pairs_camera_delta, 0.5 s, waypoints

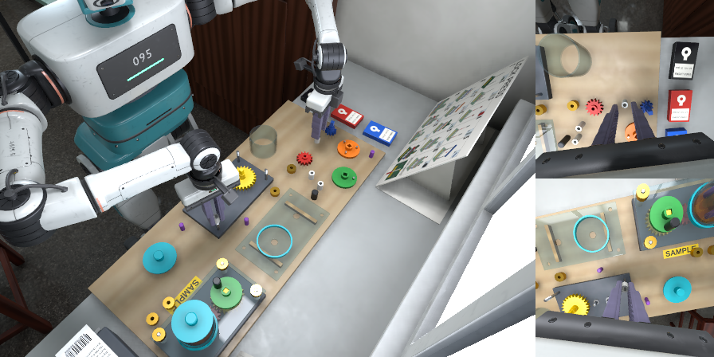R -125 93 930, 0 57 82, -85 44 -30, 14. L 149 -141 1122, 0 57 82, 51 -71 49, 30. Base. Camera 909, 0 -57 -82

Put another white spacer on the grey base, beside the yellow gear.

R: position x=+0 y=+3 z=+5 grip=-14 | L: position x=+0 y=+5 z=+7 rotation rx=+0.0 ry=+0.2 rz=-0.2 | base forward=+0 left=+0 turn_left=+0.0
